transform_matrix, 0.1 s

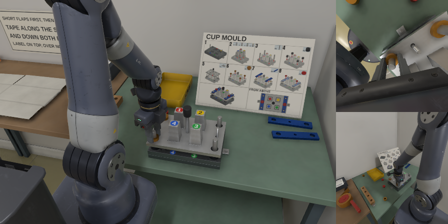R 315 -46 85, 0 0 -100, 95 -33 0, 29. Base. Camera -297 -297 681, 76 24 -61, 27 -96 -5
matrix: 0.326 0.945 -0.004 0.315 0.945 -0.326 -0.002 -0.046 -0.003 -0.003 -1.000 0.085; gripper: 0.029
base: 0.000 0.000 0.000

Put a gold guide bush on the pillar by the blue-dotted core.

matrix: 0.326 0.946 -0.004 0.315 0.946 -0.326 -0.001 -0.046 -0.002 -0.003 -1.000 0.080; gripper: 0.000
